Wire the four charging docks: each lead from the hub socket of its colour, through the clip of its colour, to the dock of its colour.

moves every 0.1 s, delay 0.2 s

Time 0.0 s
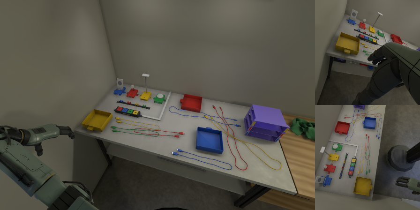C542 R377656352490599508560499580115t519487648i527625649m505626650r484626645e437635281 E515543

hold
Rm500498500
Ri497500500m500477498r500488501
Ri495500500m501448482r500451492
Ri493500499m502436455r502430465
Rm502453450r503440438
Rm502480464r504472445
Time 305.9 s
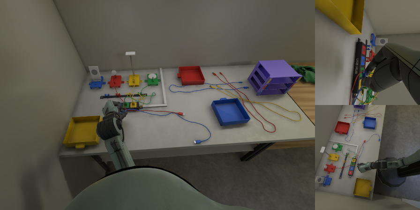C551 R449663368539571559418497557000t518544648i521571650m508554576r487551567e490668260 E483551

R454502510498489502500
R461502508498490502500
R472502506499493501500
R486501504499496501500
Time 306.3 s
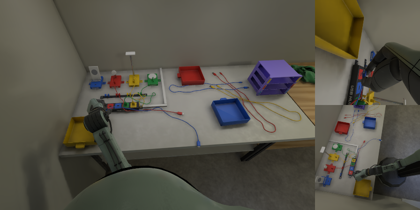C551 R428664372527573562410497543000t518544648i521571650m508554576r487551567e482665268 E483551

R496500501t502512496i502487496
Rt502511497i502488496
Rt501506498i501493498
R500501501501500500500
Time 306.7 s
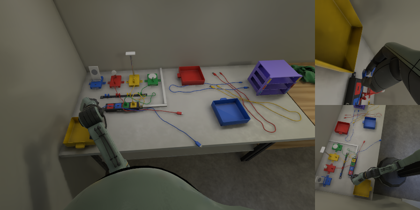C551 R422665374524574562408497539000t518544648i521571650m508554576r487551567e481664270 E483551

R500506502504500499500
R501511502507500497500m500500501r500500501
R502514503508500496500
R502515504507500497500
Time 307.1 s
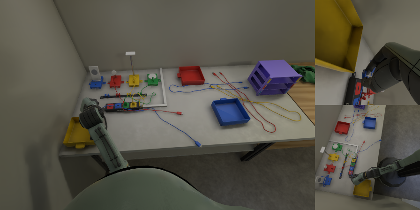C551 R422666374525572565408496539001t518543648i521571650m508554576r487551567e482665267 E483551

R501511504499500501500
R501506503489500505500
R501502504485500506500t502508498i501492498
R501501503484499506500
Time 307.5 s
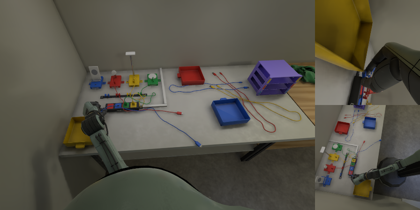C551 R423672376525570567408496539001t518543648i521571650m508554577r487551568e483666267 E483551

R502502503483499507500
R502503504483500507500t502509498i502490497m500500499r500500499
R502503504483500507500t502511497i502489496
R502503505483499506500t502513497i502487496
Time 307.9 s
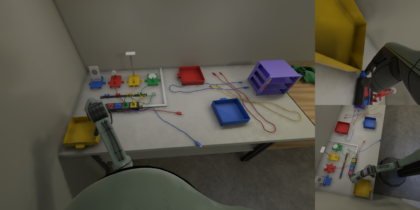C551 R423673377517586548408497539000t519543648i521571650m508554577r487551568e481662277 E483551

R502503505483499506500t502514495i502487495
R501501505483500507500t502516495i502486495
R502501504483500507500
R502502504483500507500
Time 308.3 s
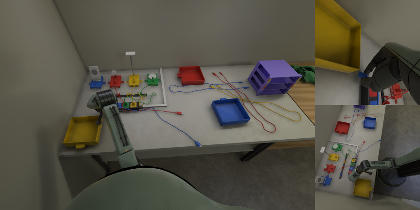C551 R423674377508597525408498539000t519543649i522570650m508554576r487551567e480658288 E483551

R502502505483500507500
R502502505483500507500
R502502505484500506500
R502502505484500506500
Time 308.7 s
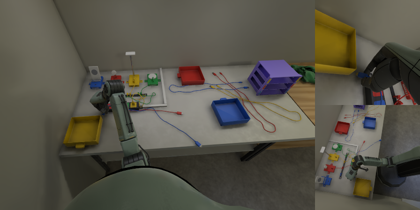C551 R424675378498600499408498539000t519543649i521570650m508554576r487551567e481652298 E483551

R502502505483500507500t502513496i502488496
R502502505483500507500t502512497i502490497
R502503505484500507500t501510497i501491497
R502503504485500507500t501509497i501493498
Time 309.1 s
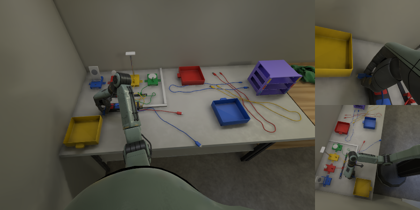C551 R424676379488595473408500539000t519543649i521570650m508554576r487551567e482645309 E483551

R501501503486500506500i501494498
R500499501488500505500t501511497i501492498
R499494498495500502500t501512497i501490497
R498489496504500498500t501510497i501491497
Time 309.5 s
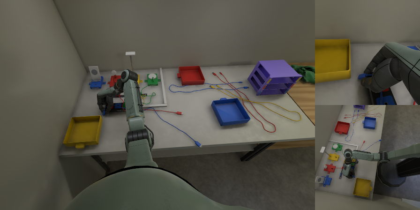C551 R424676379479585451408500539001t519543649i522571650m508554576r487551567e484638316 E483551

R496484495511500495500t501507498i501493498
R493483494514499494500t501508497i501491497
R485484497516498494500t501510497i501490497
R476488499516496494500t502512496i502489496
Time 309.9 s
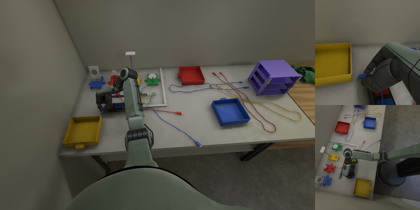C551 R423671378482589459408500539000t519543649i521571650m508554576r487551567e482642312 E483551

R470489501515495494500t502514496i502487496
R467491503515494494500t502512497i502489497
R469494506516493495500t501507498i501494498
R471496509516492496500t501508498i501493498
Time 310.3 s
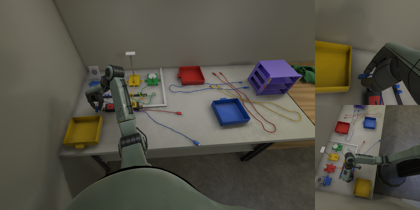C551 R413666378493598481406500533000t518543648i521571650m508554576r487551567e473642309 E483551

R473498512515492496500t501509497i501491497
R476500517514492497500t502508498i501492498
R483501527512491500500t502510497i502491497
R490501537510491502500t502511497i502489497
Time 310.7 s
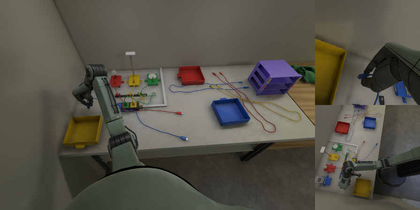C551 R400664384501600504402500521000t518543648i521571650m508554576r487551567e465639310 E483551

R495501541508492503500t502513496i502487496
R497501540506493503500t502514496i502486496
R498501537505494503500t502516495i502484495
R499500532505495503500
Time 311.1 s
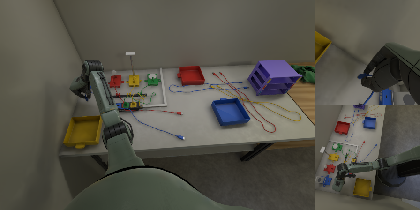C551 R395665400497598517400496507000t519543649i522571650m508554576r487551567e463627319 E483551

R500500521504496503500
R501500509i502484494
hold
Rt503511497i502488496
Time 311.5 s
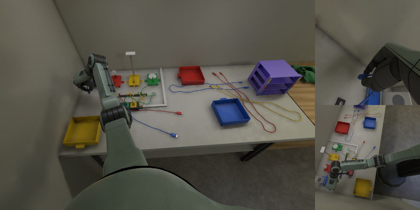C551 R394665412493597522400492500000t518544648i522571651m508554576r487551567e463618326 E483551

Rt502508498i501493498
R500500501
Rm500500501r500500501 B506500500
B518500500
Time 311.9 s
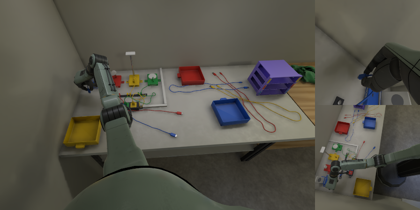C551 R394665412492597523400492500000t518543649i521571650m508554576r487551567e463618326 E483551

B531500500
B538500500
B536500500
B526500500
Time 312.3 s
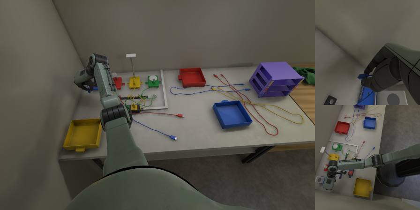C551 R394665413492597523400492500000t518543649i521571650m508554576r487551568e462618329 E483552

B511500500
hold
hold
hold
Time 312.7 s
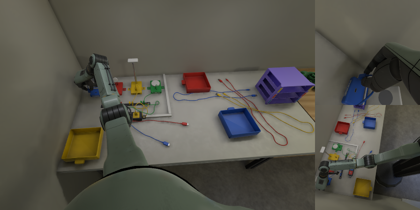C551 R394666412492597522400492500000t518543649i521571650m508554577r487551568e464618325 E483551

hold
hold
hold
hold
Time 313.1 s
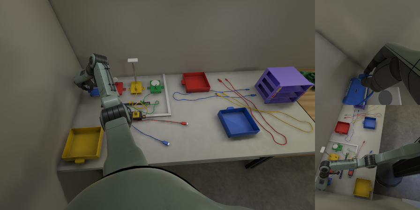C551 R394665412492597523400492500000t518543649i521571650m508554577r487551568e463618326 E483551

hold
hold
hold
hold
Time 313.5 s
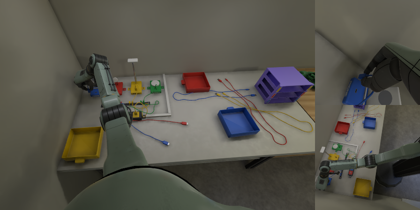C551 R394665413492597523400492500000t518543649i521571650m508554577r487551568e463618326 E483551

hold
hold
hold
hold
hold
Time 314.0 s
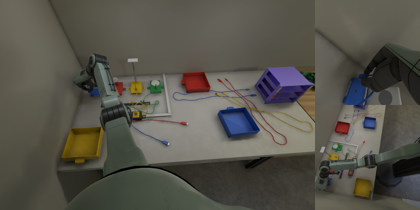C551 R394665413492597523400492500000t518543649i521571650m508554577r487551568e463618326 E483551

hold
hold
hold
hold
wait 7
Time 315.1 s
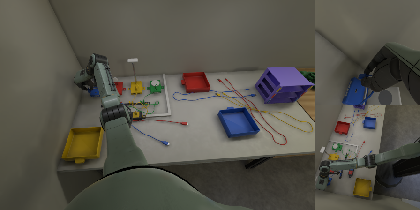C551 R394665413492597523400492500000t518543649i521571651m508554577r487551568e463618326 E483551

hold
hold
hold
hold
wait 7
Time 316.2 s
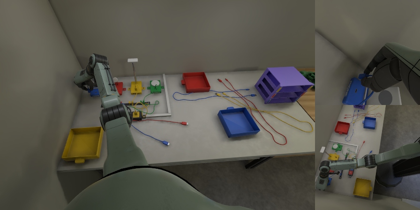C551 R394665413492597523400492500000t518543649i521571651m508554577r487551568e463618326 E483551

hold
hold
hold
hold
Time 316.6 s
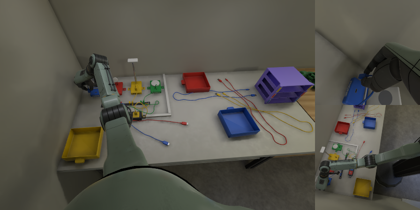C551 R394665413492597523400492500000t518543649i521571651m508554577r487551568e463618326 E483551

hold
hold
hold
hold
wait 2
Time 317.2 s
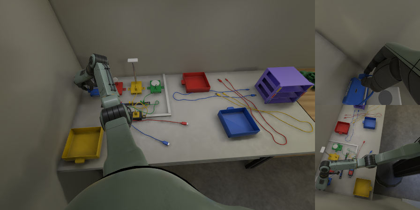C551 R394665413492597523400492500000t518543649i521571651m508554577r487551568e463618326 E483551

hold
hold
hold
hold
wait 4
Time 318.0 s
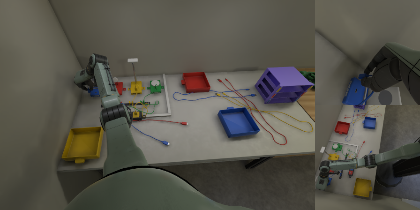C551 R394665413492597523400492500000t518543649i521571651m508554577r487551568e463618326 E483551

R500500500501500500500
R503500500504501501500
R506501499508502502500
R509502499512503503500i501491497
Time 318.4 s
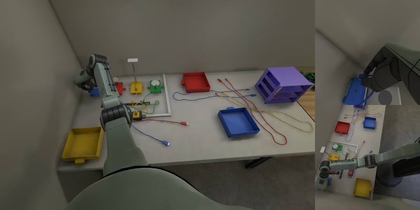C551 R395665413492596526400491500000t518543649i521571651m508554577r487551568e464620325 E483551

R511502499515503505500t502510497i501489497
R512502498516504505500t502512496i502488496r500500499
R512503498517504505500t502514496i502486496m500500499
R510503499515503504500t503515496i503485495
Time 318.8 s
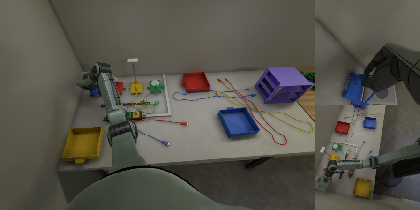C551 R399665413488588546401485503000t518543649i521571651m508554577r487551568e469637314 E483551

R508504499512503503500t503516495i503483494
R504505500507502502500t503514496i502486495
R501506500t503512497i502487496
R500504500t503507498i501492498
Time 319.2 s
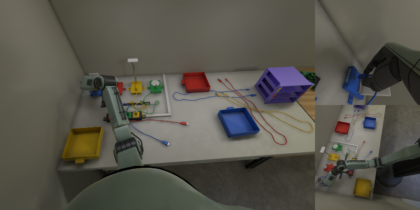C551 R402667414485578561402479504000t518544649i522571651m508554576r487551567e474646305 E483551

R500503500
Rt502508498m500500501
Rr500500501
hold
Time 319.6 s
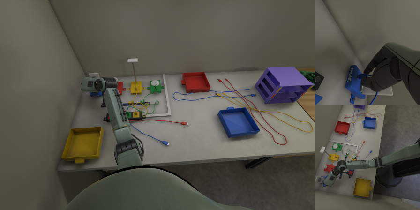C551 R402668414485578561402479504000t519543649i522572651m508554576r487551567e474646304 E483551

hold
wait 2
R498499500503502498500
R497499500505503496500
R498501499504502496500
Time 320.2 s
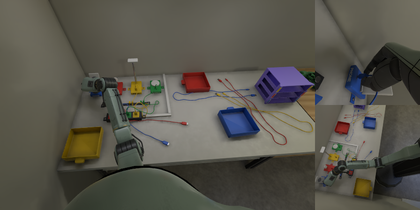C551 R402668414486577562402479504000t519543649i522572651m508554576r487551568e473647304 E483551

hold
R501501500500500500500
R501501500
R500502499
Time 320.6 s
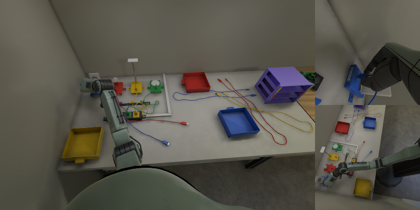C551 R402668414491575566402483506000t519543649i522572651m508554577r487551568e473647302 E483551

R501501499
R501501499
R502501499
R502501498
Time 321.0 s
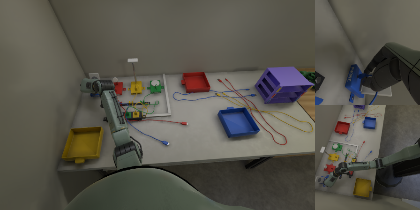C551 R402668414491575565402483506000t518543649i522572651m508554577r487551568e473648302 E483551

hold
R501501500
R500502500499500500500
R499501502495501498500
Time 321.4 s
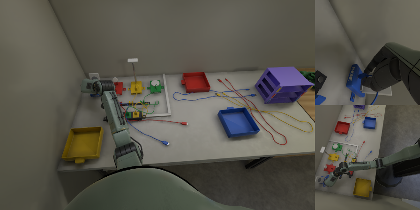C551 R403668413491575565402483506000t518543649i521572651m508554577r487551568e473648302 E483551

R498500505491502497500t502509497i501489496
R497501506489497496500t502508498i501491497r500500499
R498501506489493496500
R499501506489495496500t503510497i502490497
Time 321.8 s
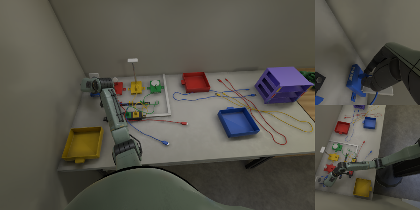C551 R402669414493581559401486508000t518543649i521571651m508554577r487551568e471643308 E483551

R498501506489499496500t502508498i501492498m500500499
R498501503493501498500t502509497
R499502501498502499500t502510497i501490497
Rt502512496i502488496
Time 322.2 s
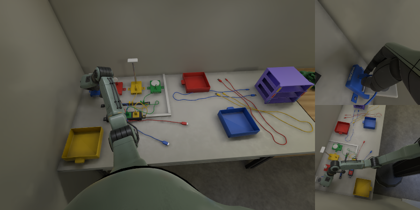C551 R401668416495589545400493504000t518543649i521571651m508554576r487551567e468634316 E483551

Rt502513496i502486495
Rt503514496i503485495
Rt503516495i503483494
hold
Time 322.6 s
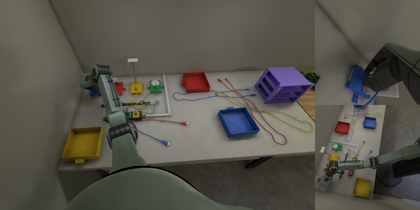C551 R401669416496590544400493505000t518544649i521571650m508554576r487551567e468634316 E483551

hold
hold
hold
hold
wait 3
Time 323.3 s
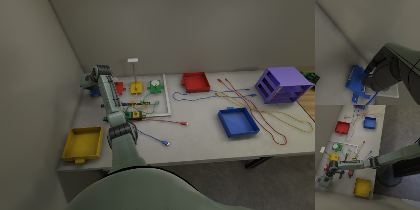C551 R401669416496590544400493505000t518544649i522571650m508554576r487551567e468634316 E483551

R501502500
R502502500
R502502500500502500500
R501503501500504500500
R501503501500502500500
R501503501500499500500
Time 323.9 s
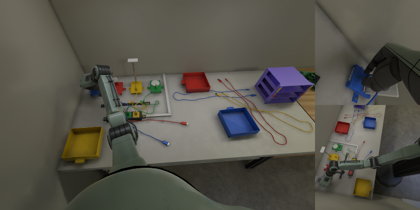C551 R402669416497590544401493507000t519544649i521571650m508554576r487551567e468634315 E483551

R501504500500497500500
R500504500500496500500
R500504499500499500500
R500504499500503499500
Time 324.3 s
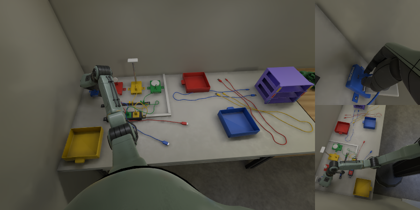C551 R401669416496589545400493505000t518544649i522571650m508554576r487551567e468634316 E483551

R500504499500505499500
R500504499500504500500
R501504499500501500500
R502505500500497500500
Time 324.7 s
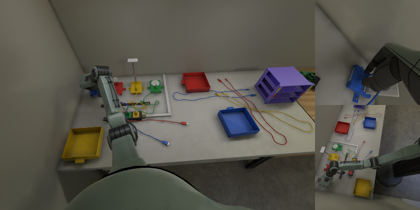C551 R401669415498589545401493509000t517544649i522571650m508554576r487551567e468635315 E483551

R502505501499496500500
R501505501
R500503501500499500500
hold
